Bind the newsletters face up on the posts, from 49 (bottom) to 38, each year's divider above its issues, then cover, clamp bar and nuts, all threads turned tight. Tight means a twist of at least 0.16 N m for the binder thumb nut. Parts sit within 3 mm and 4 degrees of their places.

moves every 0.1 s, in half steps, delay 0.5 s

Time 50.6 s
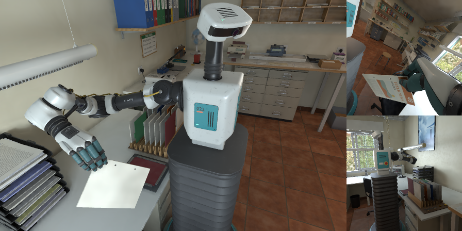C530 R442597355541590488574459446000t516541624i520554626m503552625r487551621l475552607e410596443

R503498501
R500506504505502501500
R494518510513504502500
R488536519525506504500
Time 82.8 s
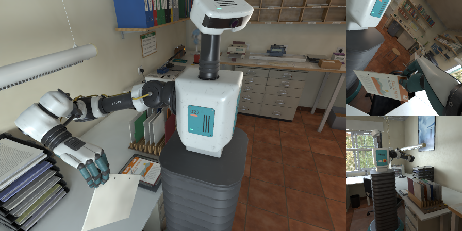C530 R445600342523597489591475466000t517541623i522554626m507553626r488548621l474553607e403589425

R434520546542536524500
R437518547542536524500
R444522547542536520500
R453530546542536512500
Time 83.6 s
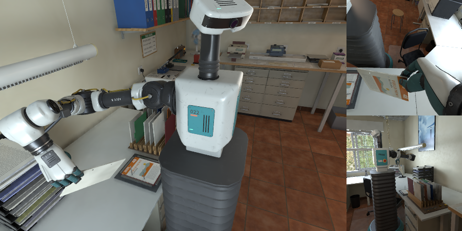C530 R416614360502590544564533431000t517541623i522554626m507553626r488547621l474553607e403584430

R510598559537542480500
R510598568538542482500
R511594577541542483500
R513590581540542486500
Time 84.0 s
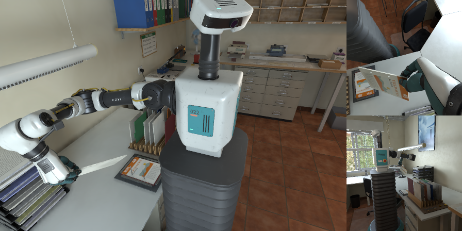C530 R409623371513575565545554429000t517541623i522554626m507553625r488547621l474553607e404584433

R514586591542540489500
R514582599544540492500
R515576607545540494500
R517568611545538497500
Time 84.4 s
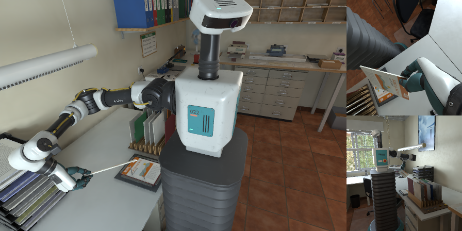C530 R410642383541552574534567434000t517541624i522554626m507553625r488547621l474553607e405586437

R518558617546536499500
R517550620545534501500
R516542625546534503500
R516534621544530504500
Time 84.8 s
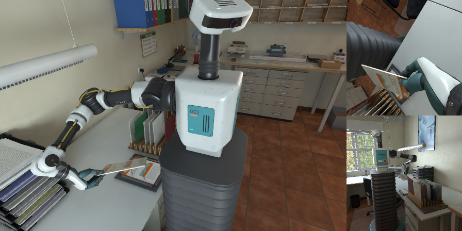C530 R414658400566526570524582447000t517541624i521554626m507553625r488547621l474553607e408588442

R515526607538524505500
R511522586531518505500
R507516556521512504500
R506516534513506502500
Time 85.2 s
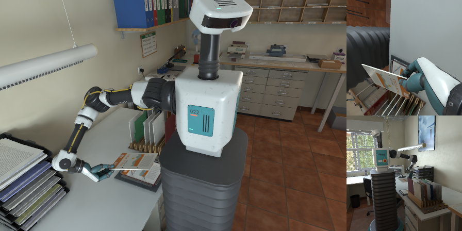C530 R417671422583505555514594470000t517541624i521554626m507553625r488547621l474553607e410589447

R505510513
R505506501502500499500
R502500496
hold
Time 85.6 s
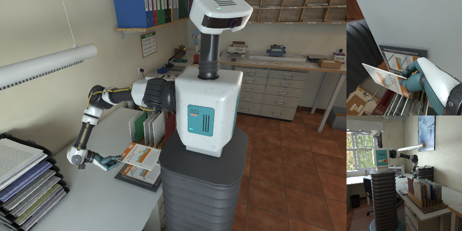C530 R420677443592495539508599493000t517541624i521554626m507553625r488547621l474553607e413589452

hold
hold
hold
hold
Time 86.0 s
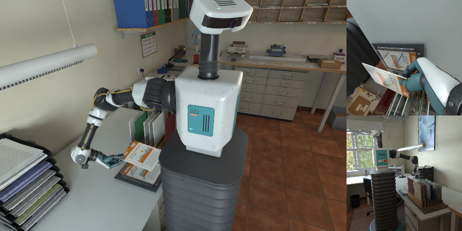C530 R421680448593494536507600499000t517541624i521554626m507553625r488547621l474553607e416594455

hold
R502492496
hold
hold
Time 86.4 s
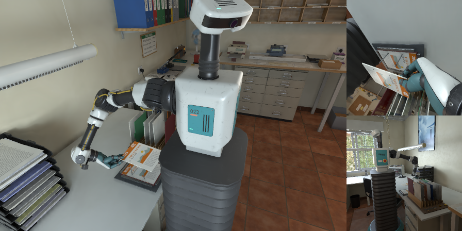C530 R421680448593494536507600499000t517541624i521554626m507553625r488547621l474553607e417595455

hold
R501496497500500500500
R501496497498498504500
R501496497494496506500
